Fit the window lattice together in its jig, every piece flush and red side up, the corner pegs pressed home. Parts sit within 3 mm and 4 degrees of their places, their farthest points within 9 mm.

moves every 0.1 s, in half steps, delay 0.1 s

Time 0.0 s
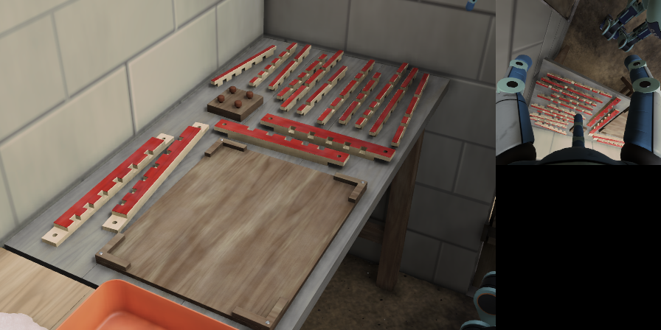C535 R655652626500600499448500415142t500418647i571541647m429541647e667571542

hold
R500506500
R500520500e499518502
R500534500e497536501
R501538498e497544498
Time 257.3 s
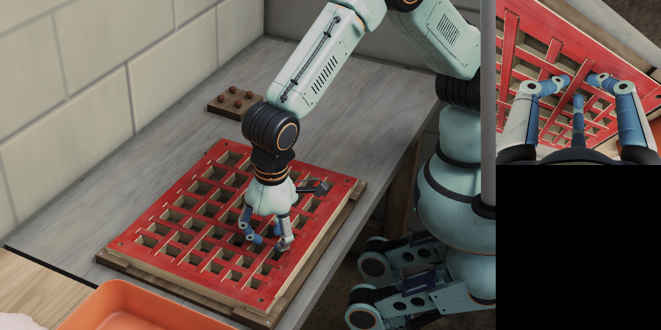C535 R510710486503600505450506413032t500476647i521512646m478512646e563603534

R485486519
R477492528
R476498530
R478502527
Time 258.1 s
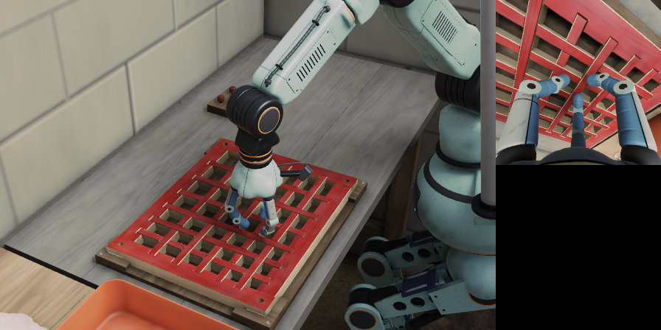C535 R503708495504600504451506413032t500476647i521512646m479512646e561602539

hold
R500500500
hold
hold
R496482486t500488500i511506500m489506500
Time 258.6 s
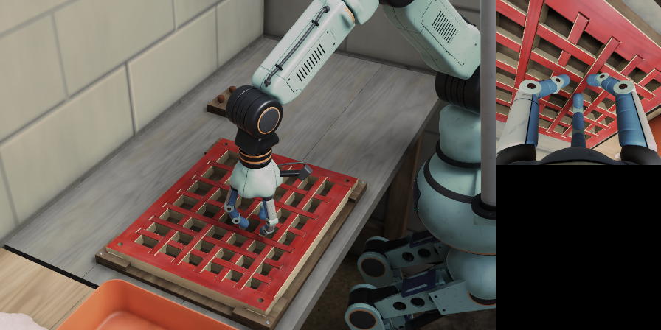C535 R504708495503600505450506413032t500476647i521512646m479512646e561602539

R491466467t500485500i513508500m487508500
R484474438
R480490413
R476500399
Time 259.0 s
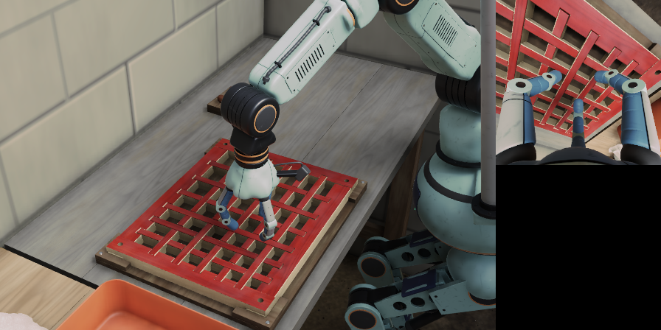C535 R501703486503600505450506413059t500462647i532519646m468519646e561604535

R477500398
R479502406
R480508418
R485520441
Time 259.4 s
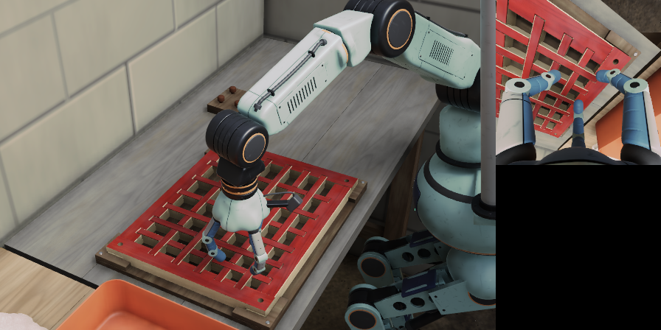C535 R496703467504600505450506413062t500461647i533520646m466519646e556618521

R492528466
R496522486
R499514497
R499508502
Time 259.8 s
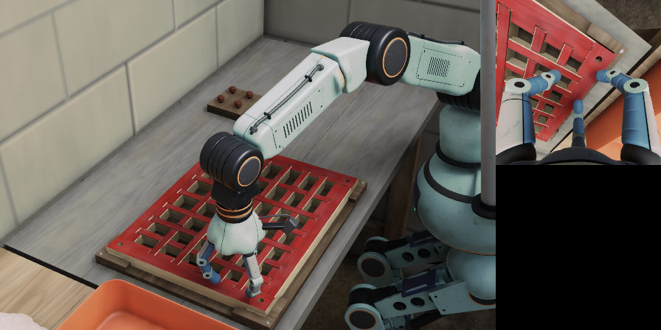C535 R494708458504600505450506413062t500461647i533520646m466519646e554628514

R499504502
R500502500
hold
hold
R500508500
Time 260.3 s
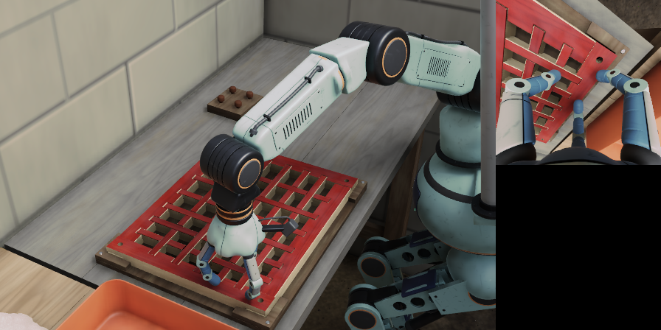C535 R494709458503600505450506413062t500461647i533520646m466519646e554628514

R500516500499500502500
R500516500
R498510499
R500512500
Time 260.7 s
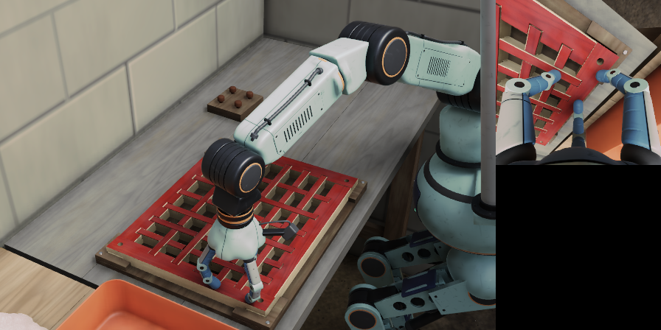C535 R494711458502600504450505413062t500461647i534519646m466519646e554628514

R500514500i500500501
R500514500m500501501
hold
hold
R499514497506500497500i500501501
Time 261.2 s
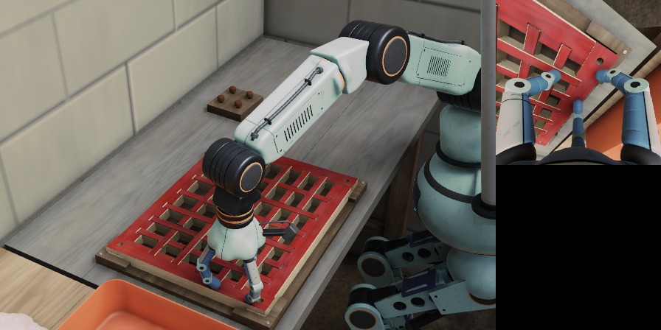C535 R494711458502600503450504413061t500461647i534519646m467519646e554628514

R499514497510500494500
R499518497510500494500
R499524497507500495500i500502502m499503502
R499526497i500503502
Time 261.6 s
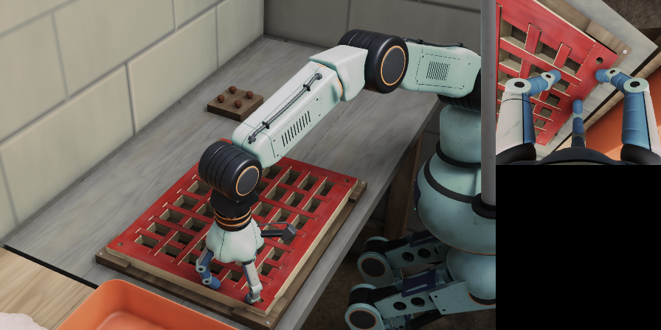C535 R494711458504600507450508414061t500461647i534518646m467518646e553632512

R499530497i500504502m499504502
Ri500505502m499505502
Ri500506502m499507502
Ri500507502
R500530500506500497500i500508502m499508502
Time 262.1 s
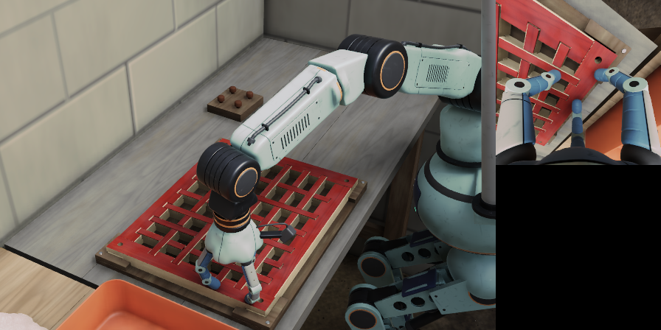C535 R493711457504600507450508414060t500461647i534516646m467516646e552633511

Rm499509502
Ri500509503
R500528500m498510503
R502514501503498499500i500510503
R501494503501498498500i500510503m498510503
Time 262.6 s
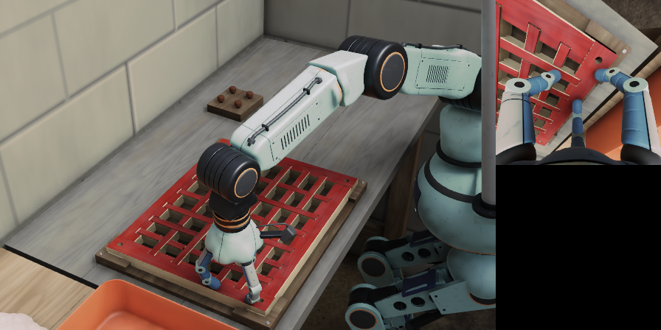C535 R494711457505600508450509414060t500461647i534517646m467517646e552634511

R500474509501500498500m498509502
R500458525t500506500i493496500m506497500
R499462559t500512500i488487498m512488498
R499478589499500502500t500512500i488487498m512487498
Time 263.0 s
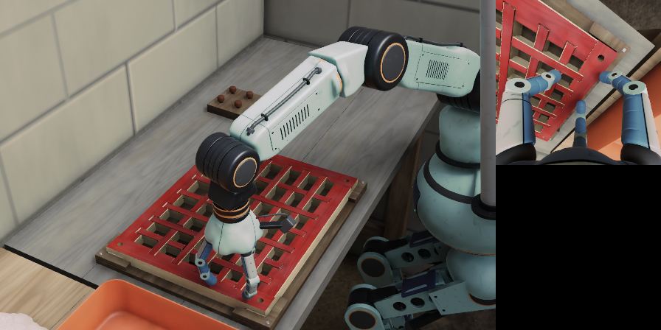C535 R494706460505600507451509413065t500462647i533525649m466526649e553629514

R497490604t500507500i493492498m507492498
R497496611t500505500i496496499m505495499
R497500611500500500500t500502499i496497498m504497498
R498498609t500506498i492495497m508495497
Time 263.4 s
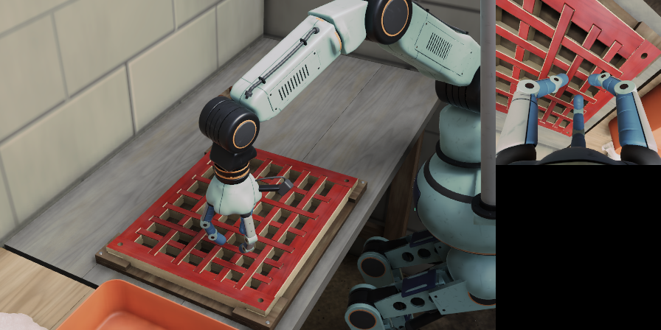C535 R493703478504600507451508413037t500474647i522513647m477514647e555613529

R497498611500500500500t500502499i498498499m502499499
R496498610t500504499i496497499m504498499
R496500610500500500500t500497502i503502502m497502502
R498500609t500498502i504502502
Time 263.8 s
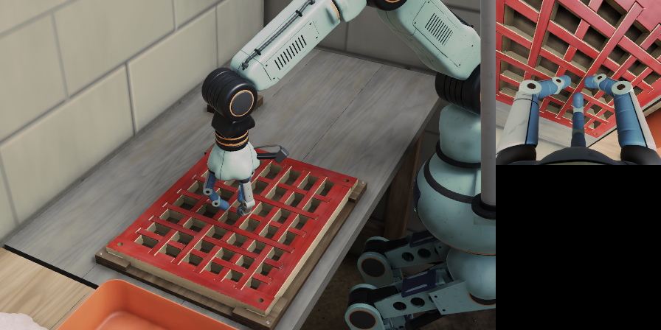C535 R493703505504600506451507413025t500478645i517509645m482510645e558603543

R498498609500500500500t500498501
R497498611499500502500
R497498608
R496498610
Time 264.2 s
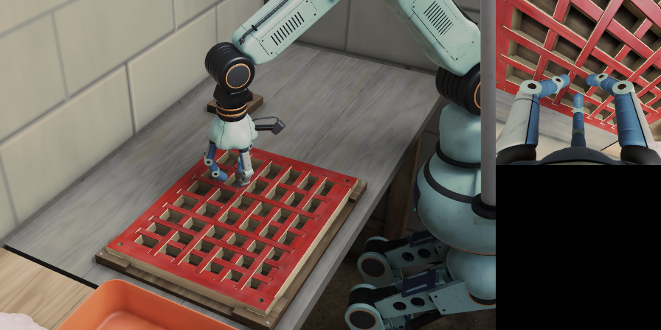C535 R493702529503600504451505413031t500476647i520511647m480512647e562598554

R497498608500500500500
R498500609
R498498609
R497500608500500500500
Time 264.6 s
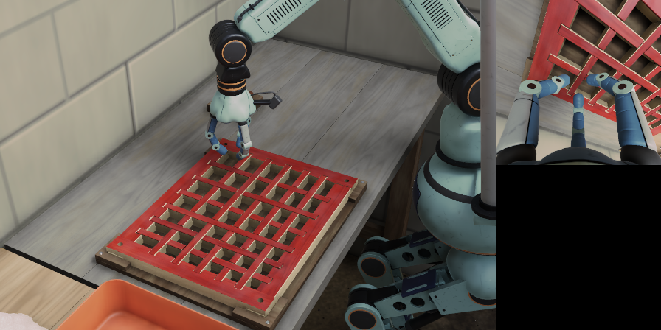C535 R493702553503600503451504413031t500477646i520511647m480512647e565595564

R497500608
R496498610501500503500
R497498611
R497498611500500500500
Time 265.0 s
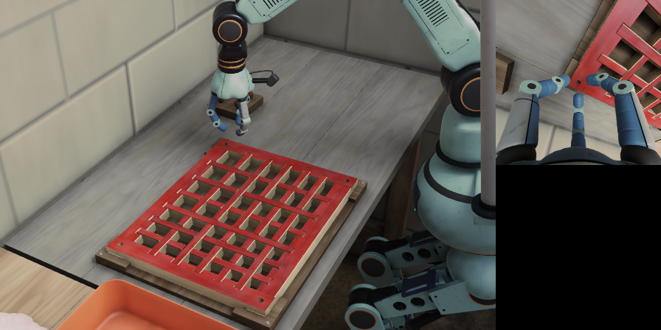C535 R492702576502600502451503413031t500477646i520511647m480512647e566594572

R497500611500500500500
R497500608
R498500609
R497498611500500500500
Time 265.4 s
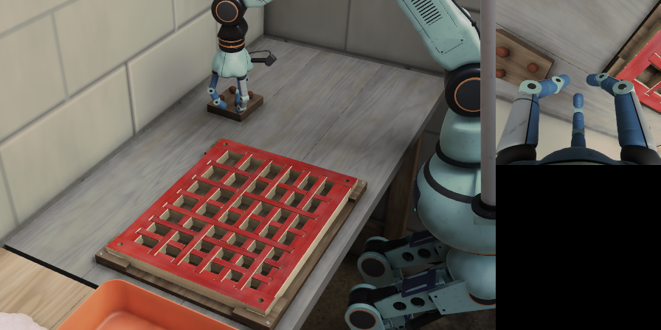C535 R492702600502600501451502413031t500477646i520511647m480512647e565596580

R496498610
R497498608499500502500
R499502600
R499504591
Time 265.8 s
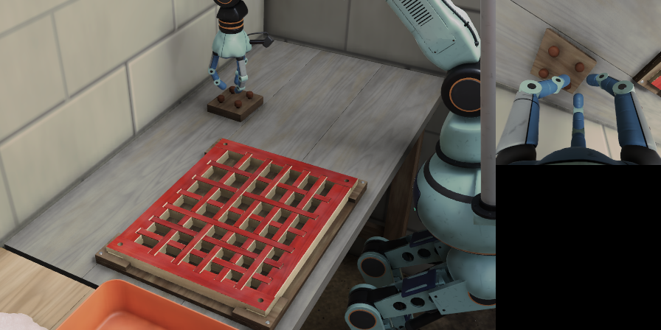C535 R492701624502600500451501413031t500477646i520511647m480512647e562601590

R499512568
R499518543
R498518520
R499512506
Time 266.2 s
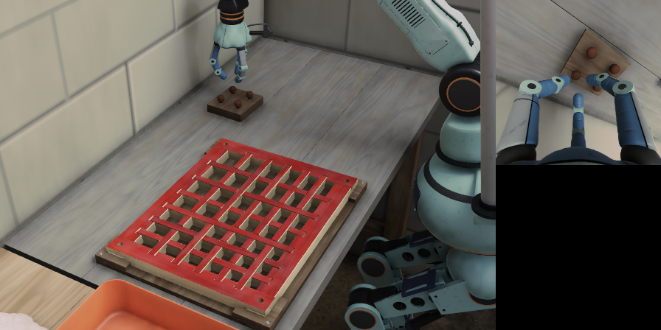C535 R492703639501600500451500413031t500477646i520511647m480512647e560607598

R500508500
R501504498
hold
hold
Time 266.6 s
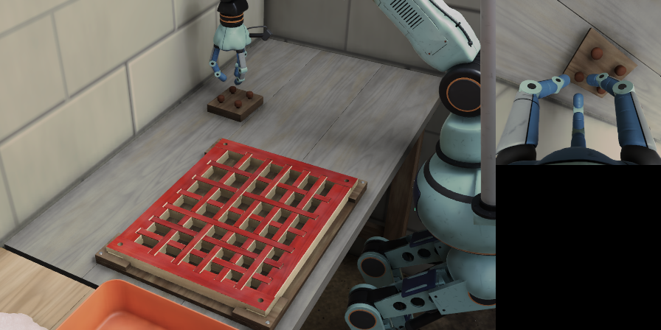C535 R492706640501600500451501413031t500477646i520511647m480512647e559608598

hold
R499514497
R499526497
R498530499
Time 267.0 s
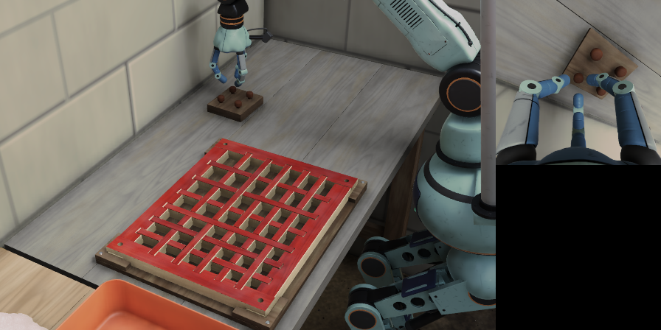C535 R492708640501600500451501413031t500477646i520511647m480512647e559608598

R500528500
R501526498
R500520500
R500510500
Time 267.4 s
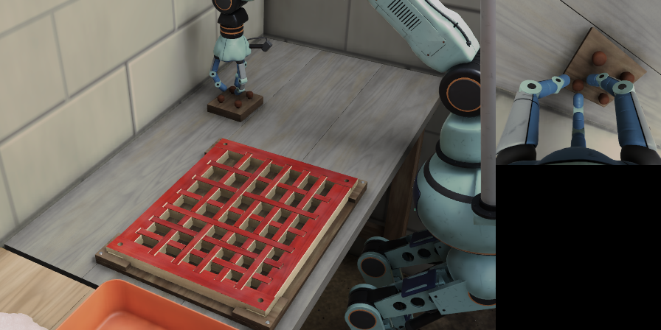C535 R492713640501600500451501413031t500477646i520511647m480512647e557610599

hold
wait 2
Rt500506500i494497500m505497500
Rt500512500i489494500m510494500
Rt500509500i492496500m508495500
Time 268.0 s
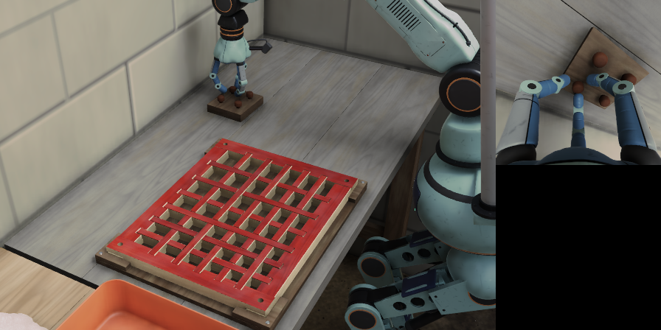C535 R492714640501600500451501413029t500478646i520511647m480511647e557611599

Rt500504498i493496497m507496497
Rt500508495i488493492m513493492
Rt500514492i481489487m519489487
Rm518490489
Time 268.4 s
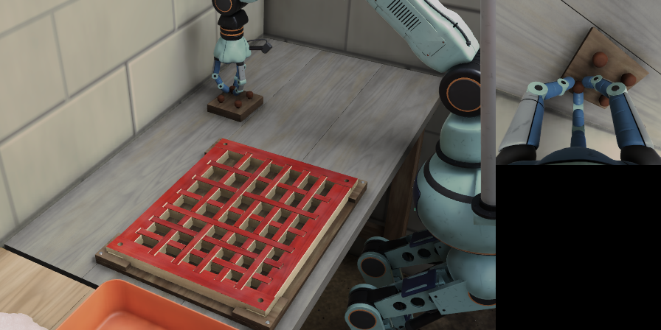C535 R492714640501600500451501413015t500485646i513507646m486508646e557611599

Ri482491489
hold
hold
R500494500
R500486500
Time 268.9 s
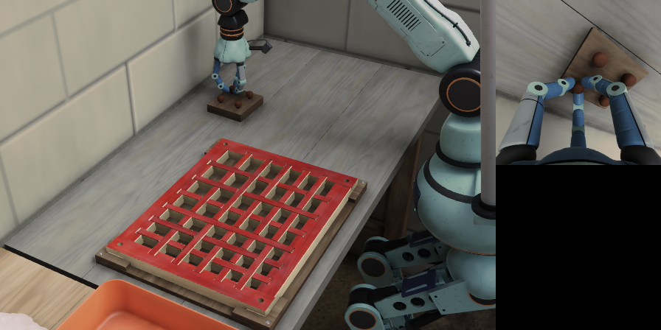C535 R492714640501600500451501413013t500485646i513506646m487507646e557611599

R500478500
R500472500
R501458498
R504442493
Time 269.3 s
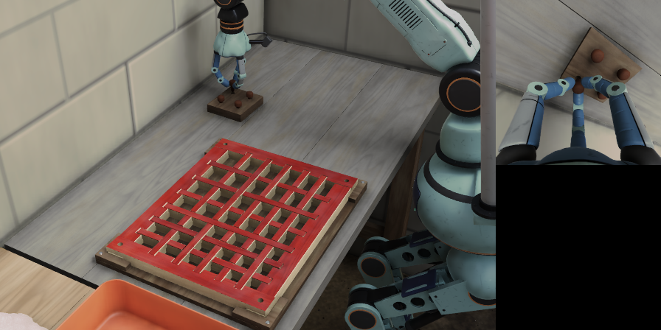C535 R492709640501600500451501413013t500485646i513506646m487507646e558609599

R520440468
R539452439
R551472416
R557490406
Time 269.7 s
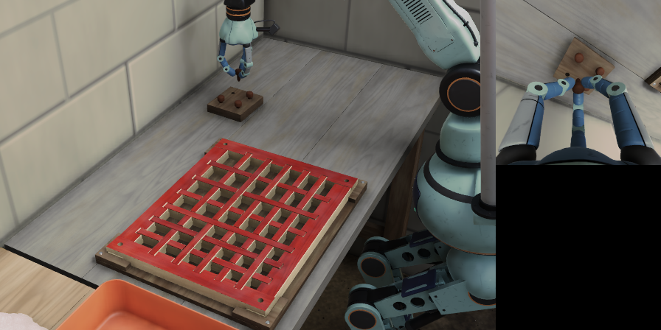C535 R497697631501600501451501413013t500485646i513506646m487507646e565600593

R558500404
R558502404
R558500404i483492490m517489490
R557500406
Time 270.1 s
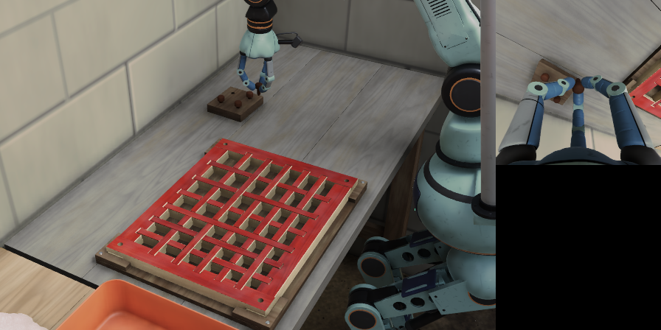C535 R510697610501600501451501413013t500485646i513506646m487507646e576589582

R557500406
R558500404
R558500404
R559500402
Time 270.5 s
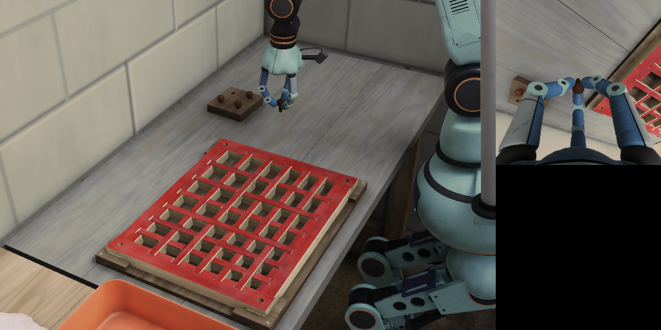C535 R520697592501600501451501413013t500485646i512507646m487507646e588582574

R558500404
R558500404
R558500404
R558500404
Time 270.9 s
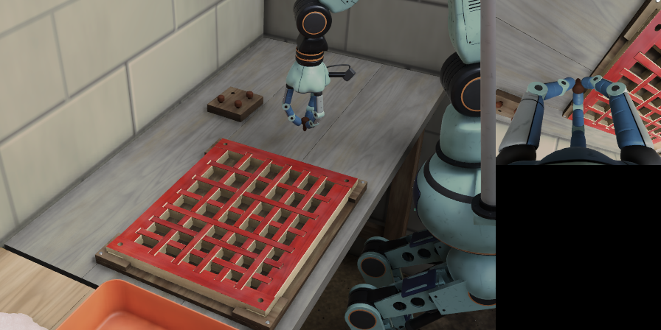C535 R535697568501600502451502413013t500485646i512507646m487507646e600579570

R559500402
R556500403
R554504408
R548508419
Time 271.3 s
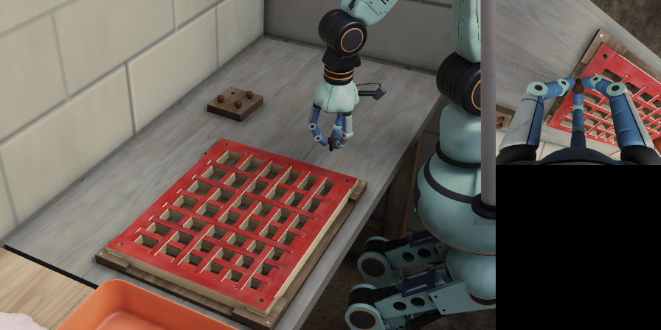C535 R546697550500600502451502413013t500485646i512507646m487507646e608577571

R532520442
R519528467
R506524485
R500514496
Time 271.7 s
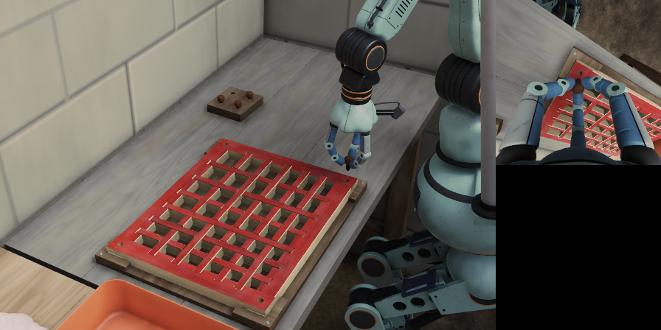C535 R553701537501600502451502413013t500485646i512507646m487507646e605578571

R498508499
R500506500
hold
hold
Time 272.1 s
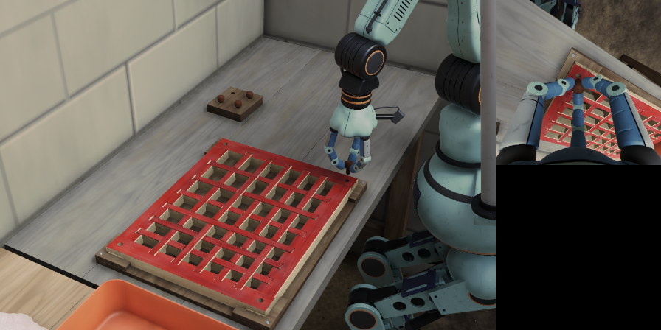C535 R554703536501600501451501413013t500485646i512507646m487507646e603578570

hold
R500502500
R499506502
R499510502
R498512499
R500512500
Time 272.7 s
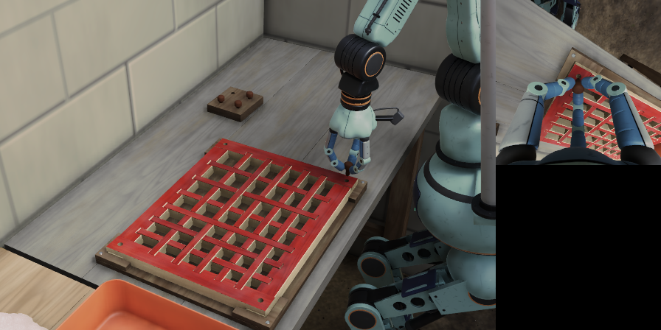C535 R553704537501600501451501413013t500485646i512507646m487507646e602578570

R500512500
R500512500498500499500
R500512500
R500510500
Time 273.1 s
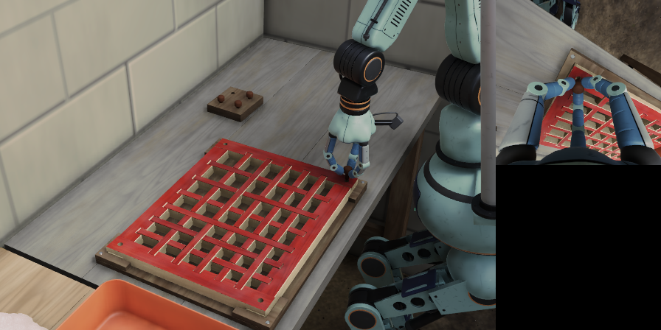C535 R553707537501600501451501413013t500485646i512507646m487507646e600579568

R500510500
R500510500
R500510500
R500508500
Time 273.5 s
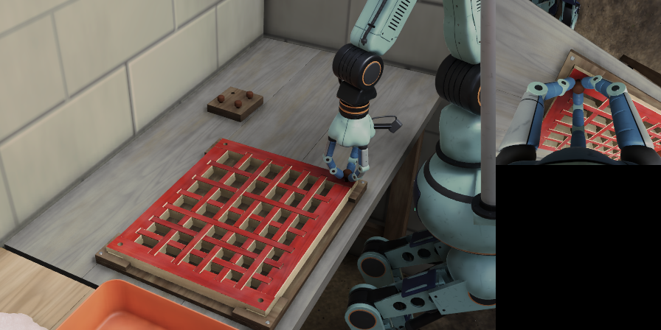C535 R553709537502600500451501413013t500486646i512507646m487507646e598579567

R500508500
hold
hold
Ri485492491m517489489
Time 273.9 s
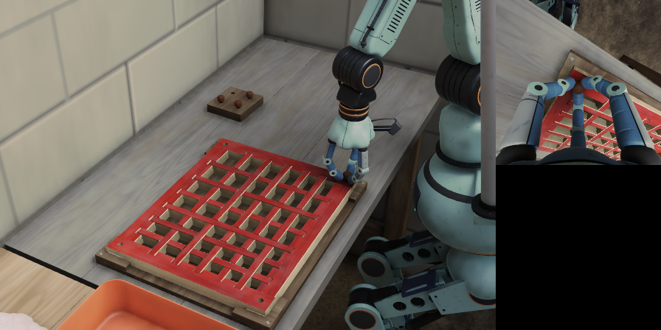C535 R553710537501600500451501413013t500486645i512507646m487507646e597579567

Rt500506497i493496496m508495495
Rt500499500i500500501m500500501
Rt500498500i502501500m498501500
Rt500496500i503502500m496502500
hold
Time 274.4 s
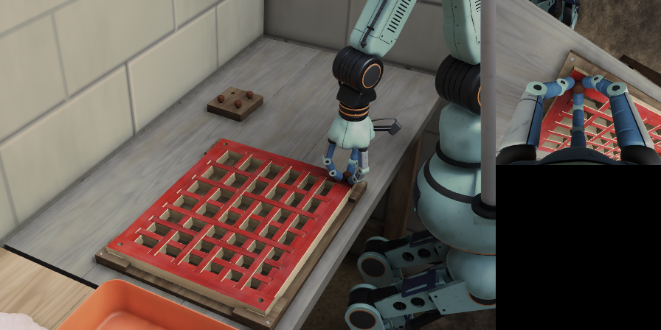C535 R553710537501600500451501413017t500484646i514507646m485508647e597579567

Rm498501500
Rt500499500i502502500m499501500
Rt500498500i502502500m499501500
R500496500t500498501
R500490500i502501501
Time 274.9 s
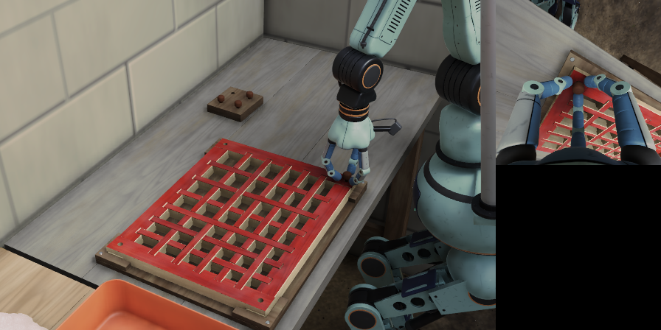C535 R553711537501600500451501413024t500480646i517510646m482510646e597579567

R500482500
R500478500t500501500i500500501
R500478500t500505500i496497500m504498500
R500482500i495497500
